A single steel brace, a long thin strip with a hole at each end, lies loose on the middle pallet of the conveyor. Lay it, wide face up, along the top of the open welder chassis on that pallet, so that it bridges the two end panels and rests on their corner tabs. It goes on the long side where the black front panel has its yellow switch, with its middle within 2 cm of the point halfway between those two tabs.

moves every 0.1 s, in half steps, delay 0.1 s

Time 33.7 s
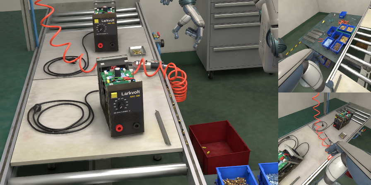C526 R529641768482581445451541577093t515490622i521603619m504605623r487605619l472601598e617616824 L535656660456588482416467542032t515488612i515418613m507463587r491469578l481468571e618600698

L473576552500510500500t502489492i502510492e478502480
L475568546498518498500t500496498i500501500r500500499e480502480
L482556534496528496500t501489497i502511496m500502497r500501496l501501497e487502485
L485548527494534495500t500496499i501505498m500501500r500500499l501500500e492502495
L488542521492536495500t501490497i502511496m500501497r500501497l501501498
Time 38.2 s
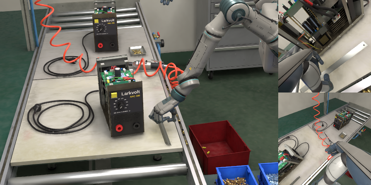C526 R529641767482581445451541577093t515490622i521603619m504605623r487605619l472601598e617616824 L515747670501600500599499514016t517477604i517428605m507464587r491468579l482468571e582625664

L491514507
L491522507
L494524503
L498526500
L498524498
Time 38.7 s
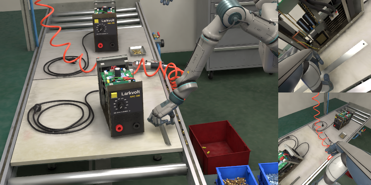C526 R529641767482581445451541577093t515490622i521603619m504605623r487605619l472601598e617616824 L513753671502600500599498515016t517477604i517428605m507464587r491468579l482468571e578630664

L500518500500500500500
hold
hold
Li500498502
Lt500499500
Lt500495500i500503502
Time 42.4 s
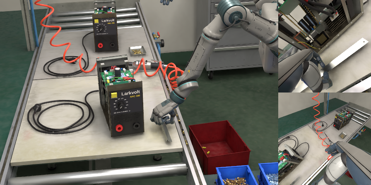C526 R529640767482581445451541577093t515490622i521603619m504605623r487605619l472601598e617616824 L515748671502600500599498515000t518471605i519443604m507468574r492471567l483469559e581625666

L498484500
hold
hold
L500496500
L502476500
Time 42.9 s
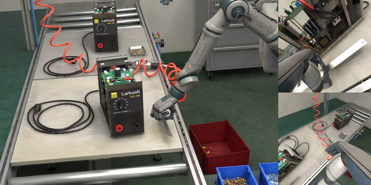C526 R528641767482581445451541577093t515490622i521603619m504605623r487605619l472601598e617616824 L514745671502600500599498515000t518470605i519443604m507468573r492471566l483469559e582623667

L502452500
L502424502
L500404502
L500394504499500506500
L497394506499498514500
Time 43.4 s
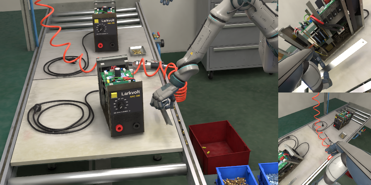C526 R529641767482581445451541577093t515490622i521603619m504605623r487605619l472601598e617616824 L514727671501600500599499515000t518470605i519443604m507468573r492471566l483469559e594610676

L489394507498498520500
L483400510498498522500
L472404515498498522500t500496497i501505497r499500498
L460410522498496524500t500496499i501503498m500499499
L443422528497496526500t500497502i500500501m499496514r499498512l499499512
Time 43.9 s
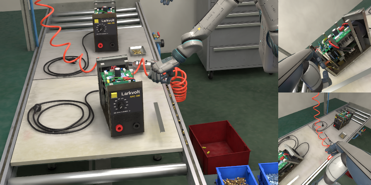C526 R529640767482581445451541577093t515490622i521603619m504605623r487605619l472601598e617616824 L509698674481598498597519517000t518467602i520448601m507468573r492471566l483469559e608601684

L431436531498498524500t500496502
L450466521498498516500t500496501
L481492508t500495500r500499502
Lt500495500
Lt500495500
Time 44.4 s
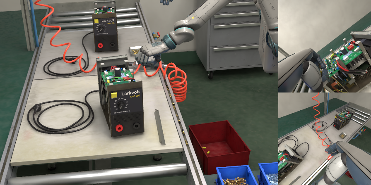C526 R528641767482581445451541577093t515490622i521603619m504605623r487605619l472601598e617616824 L497687679467594496593533518000t518461604i520447603m506464587r491468578l482468570e607602688

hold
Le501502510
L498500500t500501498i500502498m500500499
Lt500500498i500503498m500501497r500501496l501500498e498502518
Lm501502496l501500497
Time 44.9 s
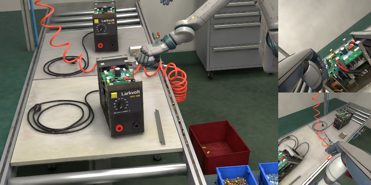C526 R528641767482581445451541577093t515490622i521603619m504605623r487605619l472601598e617616824 L497687679467594496593533518000t517459604i520447603m506464586r491468578l482468570e607603691

Lm501502496r500501496l501501496e500502516
L506500499m500501497r500501497
L527498495500500498500t500503500i499496501m500500499r500500499l501500500
L551500491501502494500t500510500i498486503m500499503r500500502l500499502
L576512483501504490500t499515501i497482503m500499503r500499503l500499505
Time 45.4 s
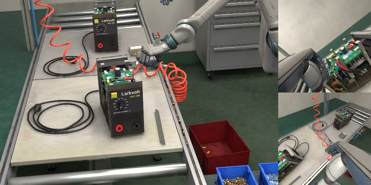C526 R528641768482581445451541577093t515490622i521603619m504605623r487605619l472601598e617616824 L501687679468595496593532518000t517461604i520446603m507466582r492470574l482469566e611601691

L587530479501504486500t499511500i498484502m500499503r500499503l500499502e545482476
L572558479500504484500t500509502m499499502l500499502
L548584483500506484500t500504500l500499502
L520600486502506482500
L501606488502506480500m500499501
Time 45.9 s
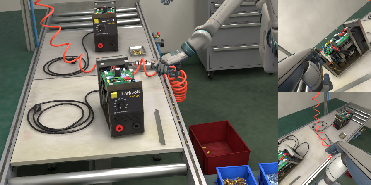C526 R529641768482581445451541577093t515490622i521603619m504605623r487605619l472601598e618616824 L519705674482598498598518513016t517477605i517427605m506464586r492468578l482468570e611600683

L489606491502506482500
L480604494502506484500
L474604495499506486500
L470598495499506486500
L472584497501504490500
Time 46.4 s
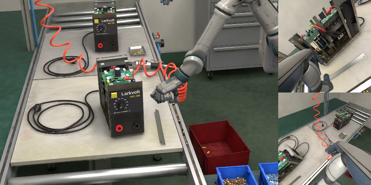C526 R529641767482581445451541577093t515490622i521603619m504605623r487605619l472601598e618616824 L515731672497600500600503508016t517477604i517427605m506464587r492468578l482468571e588615675

L478568498501502494500
L484548498
L490530501500500498500
L494514501
hold
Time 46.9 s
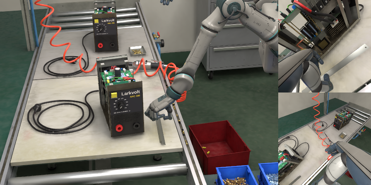C526 R529641767482581445451541577093t515490622i521603619m504605623r487605619l472601598e617616824 L511746672502600500600498506016t517477604i517427605m506464587r492468578l482468571e579625674

hold
L500502500
L501512506
L501524510
L499528508500500502500
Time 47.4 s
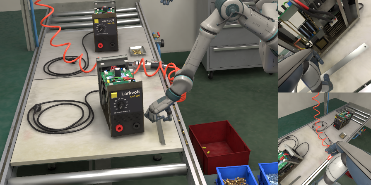C526 R529641767482581445451541577093t515490622i521603619m504605623r487605619l472601598e617616824 L511748673502600500600498507016t517477604i517427605m506464587r492468578l482468571e578627675

L500530502
L502528500
L502524500
L500514500
hold
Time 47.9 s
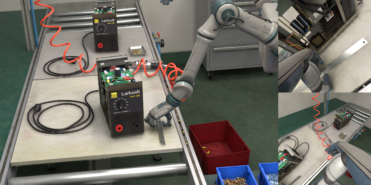C526 R529640767482581445451541577093t515490622i521603619m504605623r487605619l472601598e617616824 L510754673500600500600500507016t517477604i517428604m506464587r492468578l482468571e575631676

hold
hold
L506510501t501495500i500503502
L510510501i500503501
hold
Lt500497500i500504501
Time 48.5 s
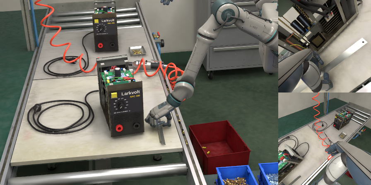C526 R529641768482581445451541577093t515490622i521603619m504605623r487605619l472601598e617616824 L511754673500600500600500507011t517472604i517430604m506464587r492468578l482468571e575631676

hold
hold
Lt500498500i500503501
Li500504501
Lt500498500
Lt500498500i500504501
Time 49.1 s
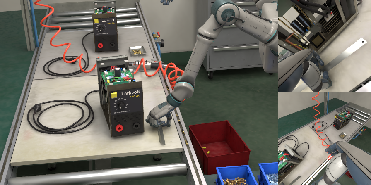C526 R529640768482581445451541577093t515490622i521603619m504605623r487605619l472601598e617616824 L511754673500600500600500507005t517469604i518435604m506464587r492468578l482468571e575631676

Lt500497500i500504500
hold
Lt501502500i500499501
Lt500499499i500502500m500501498r500501498l501500499
Lt501498498i501503499m500502496r500501496l501501496
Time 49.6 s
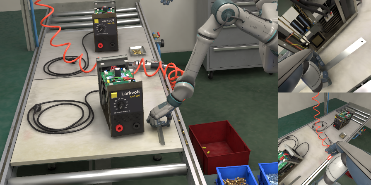C526 R529640768482581445451541577093t515490622i521603619m504605623r487605619l472601598e617616824 L511754673500600500600500507002t517468604i518438603m506464587r492468578l482468571e575631676

Li500503500m500502496
Lt500497499i500503500m500502496r500501496l501501496
Lm500502496r500501496l501501496
Lm500502496r500501496
Lm500501496r500501496l501500496
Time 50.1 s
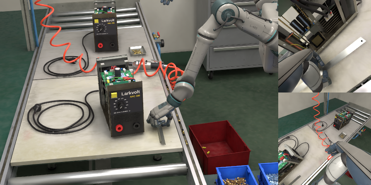C526 R529640768482581445451541577093t515490622i521603619m504605623r487605619l472601598e617616824 L511754673500600500600500507000t518467604i518438603m506467581r492470573l483469564e575631676

Lm501501496r500501496l501500497
hold
Li501504499m500500496r500501496l501500498
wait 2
L504500500
L504490500m500500499r500499498
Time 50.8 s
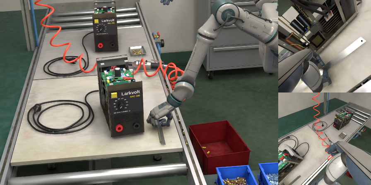C526 R529640767482581445451541577093t515490622i521603619m504605623r487605619l472601598e617616824 L511754673500600500600500507000t518467604i519438603m507467574r492472567l483469559e575630676

L502482500
L500474500t500496498i500504499m500500499
L500464500r499500497
L500458498
L500472500
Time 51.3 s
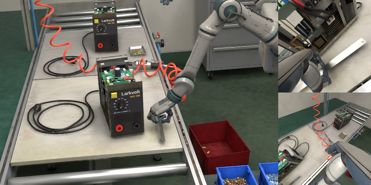C526 R529640767482581445451541577093t515490622i521603619m504605623r487605619l472601598e617616824 L512747673501600500600499507000t518467604i518439604m507467573r492471566l483469559e579625676

hold
hold
hold
hold
Le502500480
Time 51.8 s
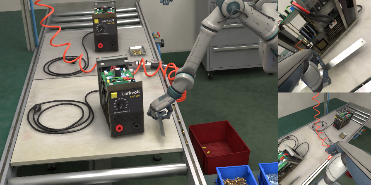C526 R528641767482581445451541577093t515490622i521603619m504605623r487605619l472601598e617616824 L512745673501600500600499507000t518466605i518439604m507467573r492471566l483469558e580624676

Le503502468
Le503502468
Le505502472
Le505504470
Le505506468
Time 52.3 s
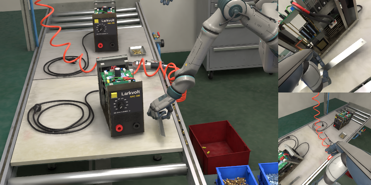C526 R529641767482581445451541577093t515490622i521603619m504605623r487605619l472601598e617616824 L511745673501600500600499507000t518466605i518439604m507467573r492471566l483469558e581624668

Le506506464
Le506508462
Le508510457
L498500500e509514455
Le511518451
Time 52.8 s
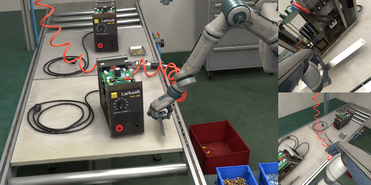C526 R529641767482581445451541577093t515490622i521603619m504605623r487605619l472601598e617616824 L512745673501600500600499507000t518466605i518439604m507467573r492471566l483469558e583627657

Le514522445
Le516530439
Le519536436
Le521544434
Le522550436
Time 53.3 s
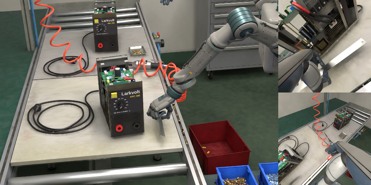C526 R529640767482581445451541577093t515490622i521603619m504605623r487605619l472601598e618616824 L511745673502600500600498507000t518466605i518439604m507467573r492471566l483469558e587636640

Le524556440
Le523560446
Le525564450
L500494498e524552462
L504476498e522522476
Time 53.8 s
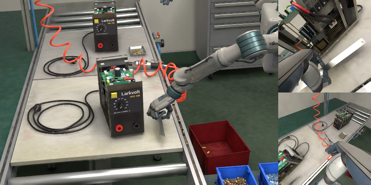C526 R529641767482581445451541577093t515490622i521603619m504605623r487605619l472601598e617616824 L512745673502600500600498507000t518466605i518439604m507467573r492471566l483469558e594652627

L506452503e524494484
L508424505e530482485
L510406505500500502500
L512398505499498506500
L510398505499496510500
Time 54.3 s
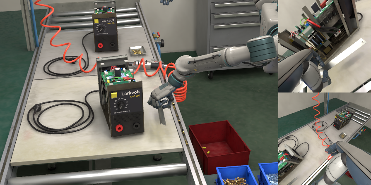C526 R529641767482581445451541577093t515490622i521603619m504605623r487605619l472601598e617616824 L513727674500600500600500507000t518466605i518439604m507467573r492471566l483469558e603648622

L503396506498496516500
L499398508498494518500e523494490
L491398511498492520500e515492495
L482404514498492522500e503480506
L468408519498494522500e490468517
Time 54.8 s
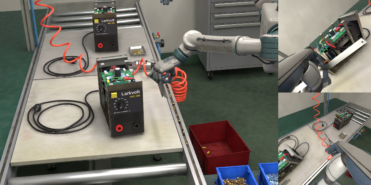C526 R529641767482581445451541577093t515490622i521603619m504605623r487605619l472601598e617616824 L512699676483599498598517512000t518466605i518439604m507467573r492471566l483469558e608645620

L454418521498494522500
L439434526498492522500
L425448531498492522500
L412468531498494520500
L408486531498494520500
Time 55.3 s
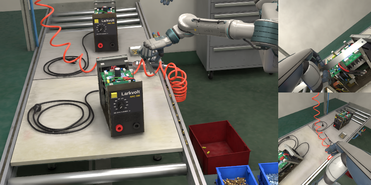C526 R529641767482581445451541577093t515490622i521603619m504605623r487605619l472601598e617616824 L495679682464593494591537518000t518466605i518439604m507467573r492471566l483469558e598634632

L405500529498496518500
L403510524499496514500
L404520518
L406526515
L419528508
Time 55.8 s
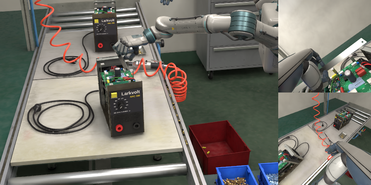C526 R529641767482581445451541577093t515490622i521603619m504605623r487605619l472601598e618616824 L469681689455589491586546521000t518467605i518439604m507467573r492471566l483469558e581635650

L436526502
L454520495
L471514493
L486506495
hold
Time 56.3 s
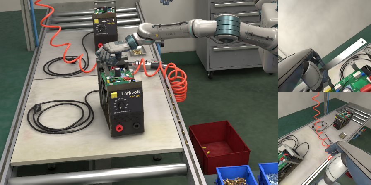C526 R528641767482581445451541577093t515490622i521603619m504605623r487605619l472601598e617616824 L455687690454589491586546521000t518467605i518439604m507467573r492471566l483469558e574641658

hold
L502502500
L504510500
L506520503
L506522503
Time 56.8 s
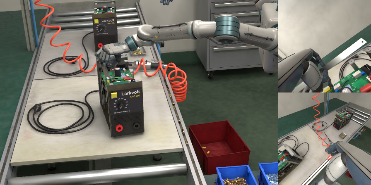C526 R529641767482581445451541577093t515490622i521603619m504605623r487605619l472601598e617616824 L455689690454588491586547521000t518467605i518439604m507467573r492471566l483469558e574642657

L504522500
L500516500
L500512500
L500510500
L500510500
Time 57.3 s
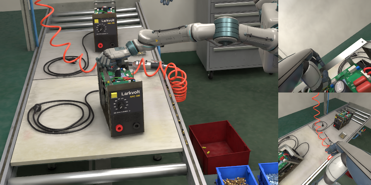C526 R529641767482581445451541577093t515490622i521603619m504605623r487605619l472601598e617616824 L456693690454588491586547521000t518466604i518439604m507467573r492471566l483469558e574643657

L500510500
L500510500
L498512500t499498499i501506497
L498512500
hold
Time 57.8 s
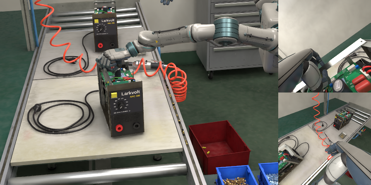C526 R529640767482581445451541577093t515490622i521603619m504605623r487605619l472601598e617616824 L456694690454588491586547521000t517465602i518437605m507467573r492471566l483469558e573644658

hold
L498510498500500496500
L498510498501500490500
L498508498504500484500
L498508498504500478500t500499501
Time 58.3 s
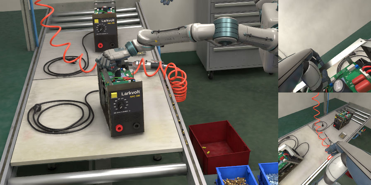C526 R529641768482581445451541577093t515490622i521603619m504605623r487605619l472601598e617616824 L456694690460591493589541522000t517465602i518437605m507467573r492471566l483469558e573644659

L498506498504500476500
L498506498505500474500
L500506498505500474500
L500506500505500474500
L500508500504500476500
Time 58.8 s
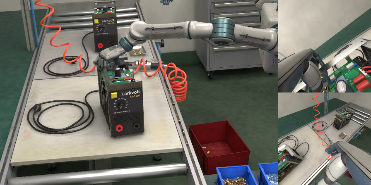C526 R529641767482581445451541577093t515490622i521603619m504605623r487605619l472601598e617616824 L456695690484599498596516523000t517466603i518438605m507467573r492471566l483469558e570646665

L500508500506500480500
L500508500504500484500
L500508500501500488500
hold
L500506502
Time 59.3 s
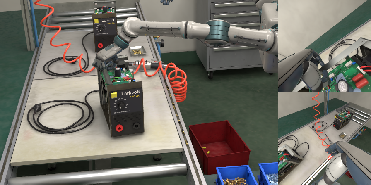C526 R529641767482581445451541577093t515490622i521603619m504605623r487605619l472601598e617616824 L457695690494600500597506523000t517466603i518438605m507467573r492471566l483469558e568649671

L500506502500500498500
hold
hold
L502504500
L502502500t500499500i501505497r500500499l500500501
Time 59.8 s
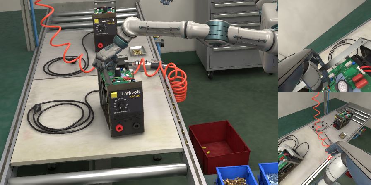C526 R529641767482581445451541577093t515490622i521603619m504605623r487605619l472601598e617616824 L457695690494600500597505523000t517466603i518438605m507467573r492471566l483469558e568650672

Li500502499l500500501
Lt500501500i500499501r499500500l501500500
Lt500504501i499496501r499500500l501500500
Lt499506501i499495500r500500499
Lt500509501i499491500m500500505r500500503l500500502
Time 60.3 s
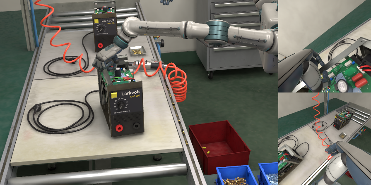C526 R529641767482581445451541577093t515490622i521603619m504605623r487605619l472601598e617616824 L457695690495600500597505523003t517469604i518434605m507467573r492471566l483470558e568650672

Lt500507500i499493500m500500507r500499507l500499508
Li499496500m500498510r500499506l500499507
Lm500497509l500499504
Li500501500r500499503l500499502
Lt500501500i500499500m500498504l500499502
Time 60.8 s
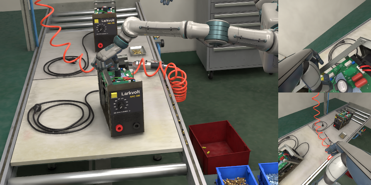C526 R529641767482581445451541577093t515490622i521603619m504605623r487605619l472601598e617616824 L457695690495600500597505523015t517476604i517428605m507465585r492470574l482469565e568649672

L500496500i500499500r499499503l500499502
L500492500t500501500r499499503l500499505
L500486502
L500478502t499505502i499495499
L508464503500500502500t498513509i499491507
